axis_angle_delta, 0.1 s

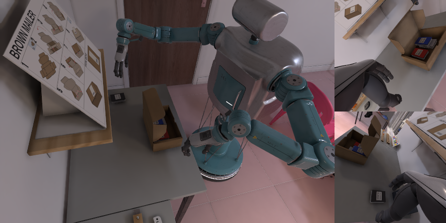R 594 -347 165, -3 -4 -100, 69 72 -5, 74, tips 15 3 124, 21 92 125, 4 92 125. L 515 242 162, -5 2 -100, -88 47 5, 45, tips 15 -17 124, 21 -76 125, 4 -77 125. Base. Camera 859 518 822, -38 -56 -73, -87 48 9

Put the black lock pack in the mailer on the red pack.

right position: 1.3 0.8 -2.3; rotation: -0.16 -0.48 0.86 9.0; gripper: 7.5; thumb: 0.0 0.0 0.0; index: 0.0 0.0 0.0; middle: 0.0 0.0 0.0
left position: 0.0 0.0 0.0; gripper: 4.5; thumb: 0.0 0.0 0.0; index: 0.0 0.0 0.0; middle: 0.0 0.0 0.0
base: 0.0 0.0 0.0
